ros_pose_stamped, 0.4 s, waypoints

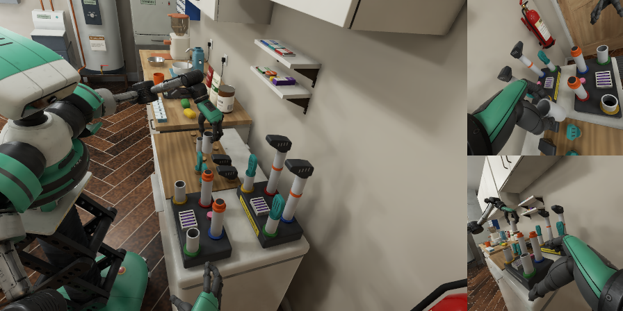R 516 -285 178, -35 82 -45, 71 55 45, 96, tips 15 -12 123, 21 106 124, 4 106 125, -13 107 122, -28 104 102. L 506 212 308, -1 0 -100, -83 55 1, 33, tips 15 -21 124, 23 -70 125, 6 -69 125, -10 -43 56, -22 -42 51. Base. Camera 551 -626 857, 6 80 -60, 99 2 12
right_pose: {position: {x: 0.5160, y: -0.2854, z: 0.1779}, orientation: {x: -0.269, y: -0.807, z: -0.393, w: 0.349}}
right_gripper: {position: 0.0960}
right_thumb: {thumb_x: 0.0150, thumb_y: -0.0121, thumb_z: 0.1231}
right_index: {index_x: 0.0211, index_y: 0.1057, index_z: 0.1242}
right_middle: {middle_x: 0.0040, middle_y: 0.1063, middle_z: 0.1253}
right_ring: {ring_x: -0.0125, ring_y: 0.1067, ring_z: 0.1216}
right_little: {little_x: -0.0281, little_y: 0.1044, little_z: 0.1022}
left_pose: {position: {x: 0.5063, y: 0.2119, z: 0.3077}, orientation: {x: 0.472, y: -0.881, z: -0.004, w: 0.004}}
left_gripper: {position: 0.0333}
left_thumb: {thumb_x: 0.0151, thumb_y: -0.0210, thumb_z: 0.1242}
left_index: {index_x: 0.0235, index_y: -0.0699, index_z: 0.1255}
left_middle: {middle_x: 0.0059, middle_y: -0.0688, middle_z: 0.1253}
left_ring: {ring_x: -0.0103, ring_y: -0.0432, ring_z: 0.0560}
left_little: {little_x: -0.0220, little_y: -0.0417, little_z: 0.0510}
base: {forward: 0.0000, left: 0.0000, turn_left: 0.000}

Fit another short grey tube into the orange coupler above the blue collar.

right_pose: {position: {x: 0.5158, y: -0.2856, z: 0.1780}, orientation: {x: -0.269, y: -0.807, z: -0.393, w: 0.349}}
right_thumb: {thumb_x: 0.0149, thumb_y: -0.0120, thumb_z: 0.1231}
left_pose: {position: {x: 0.5368, y: 0.0896, z: 0.3217}, orientation: {x: 0.448, y: -0.894, z: 0.000, w: 0.005}}
left_gripper: {position: 0.0181}
left_thumb: {thumb_x: 0.0161, thumb_y: -0.0400, thumb_z: 0.1202}
left_index: {index_x: 0.0225, index_y: -0.0599, index_z: 0.1235}
left_middle: {middle_x: 0.0059, middle_y: -0.0608, middle_z: 0.1223}
left_ring: {ring_x: -0.0108, ring_y: -0.0428, ring_z: 0.0555}
left_little: {little_x: -0.0215, little_y: -0.0415, little_z: 0.0515}
base: {forward: 0.0001, left: 0.0000, turn_left: 0.000}
